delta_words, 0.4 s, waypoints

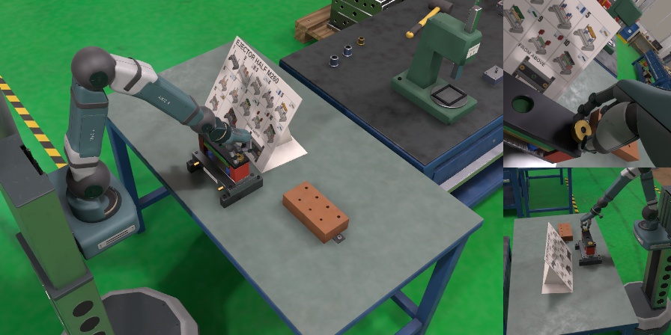R -48 1237 1228, 0 100 0, 90 0 44, 3, tips 2 33 125, 29 59 125, 6 43 72. Base. Camera 1411, 0 72 69, 100 1 0

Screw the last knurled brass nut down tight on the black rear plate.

R down 1 close 3t517514494i491489495m500500499 B500500500
